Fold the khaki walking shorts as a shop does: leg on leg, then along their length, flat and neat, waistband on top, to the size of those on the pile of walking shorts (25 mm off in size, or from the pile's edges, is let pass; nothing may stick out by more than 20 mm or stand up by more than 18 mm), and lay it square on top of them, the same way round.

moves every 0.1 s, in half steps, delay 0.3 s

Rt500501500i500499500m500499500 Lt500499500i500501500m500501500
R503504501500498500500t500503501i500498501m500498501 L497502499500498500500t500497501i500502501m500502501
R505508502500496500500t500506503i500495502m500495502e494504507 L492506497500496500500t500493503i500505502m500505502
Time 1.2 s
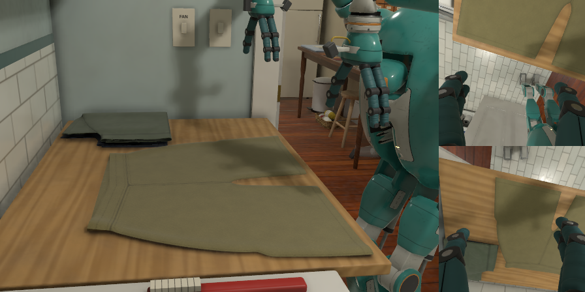C519 R527538539499600500536500407126t500425646i512574647m488574647e563465603 L567555455499600500463500593126t500575645i512426647m488426647e637508433

R509512505500494500500t500503501i500498501m500498501e489508514 L488508497500494500500t500497501i500502501m500502501
R511516506500492500500t500509503i500493502m500493502e489508514 L488510497500492500500t500491503i500507502m500507502
R513516505500492500500t500500499i500502499m500502499e492506515 L485510496500492500500t500501499i500499499m500499499
R513520505500490500500t500509502i500492502m500492502e494504511 L482512495500492500500t500490502i500508502m500508502
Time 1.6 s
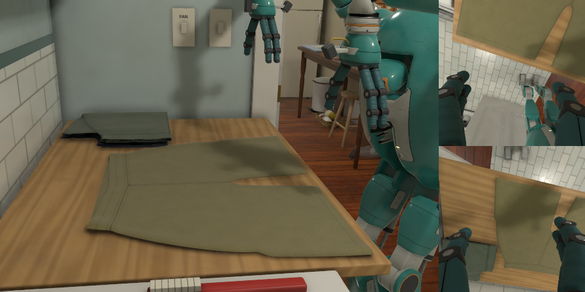C519 R528539540499600500538500408125t500429647i512571648m488571648e562466604 L566555455499600500461500592125t500571647i512429648m488429648e637508433

R513520505500490500500t500497497i500501498m500501498e499500507 L481512493500490500500t500503497i500499498m500499498
R516524506500490500500t500499497i500500498m500500498 L480516494500488500500t500501497i500501498m500501498
R519524507500488500500t500498497i500501498m500501498 L478516495500488500500t500502497i500499498m500499498
R517524508500488500500t500502499i500498499m500498499 L477514493500488500500t500497499i500502499m500502499
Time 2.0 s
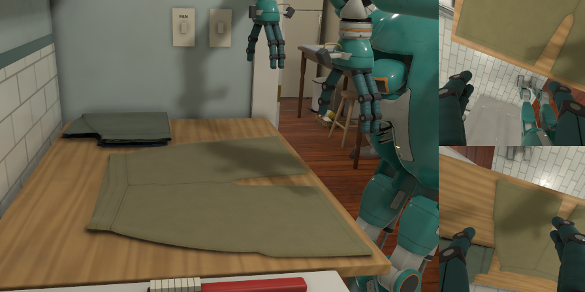C519 R530543541499600500544500410118t500433648i512568648m488568648e560467607 L563557454499600500456500590118t500567648i512432648m488432648e634509434

R518526509499488498500t500504500i500496500m500496500 L475516494500488500500t500496500i500504500m500504500
R517528512499486498500t500504500i500496500m500496500 L474516497498486501500t500496500i500504500m500504500
R516532515499486498500t500503500i500496500m500496500 L471518498498486501500t500497500i500504500m500504500
R513532518499486498500t500503500i500496500m500496500 L467518500499486498500t500497500i500504500m500504500
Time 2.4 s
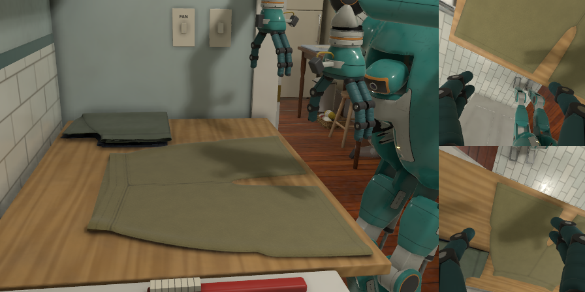C519 R534548542499600500551501414115t500434646i512566647m488566647e560467608 L559561452500600500448499586115t500566645i512434647m488434647e630511435

R511534519499486498500t500505500i500496500m500496500 L464520499499486498500i500504500m500504500
R509534520497486499500t500503500i500496500m500496500 L464518499497486499500t500497500i500504500m500504500
R510536522497486499500t500508500i500496500m500496500 L461518501497486499500t500492500i500504500m500504500
R481496507499504498500t500501500i500496500m500496500 L498492514499506498500t500497500i500505500m500505500
